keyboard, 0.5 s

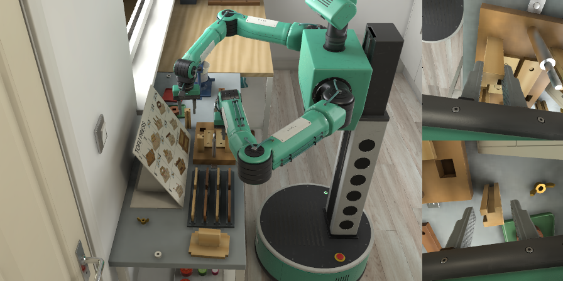R -114 1129 1614, 0 100 0, -100 0 -6, 48. L 57 1113 1414, 0 98 22, -100 -1 4, 25. Base. Camera 1219, -1 63 78, 100 1 0

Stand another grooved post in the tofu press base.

R> f3 L> f13 x10
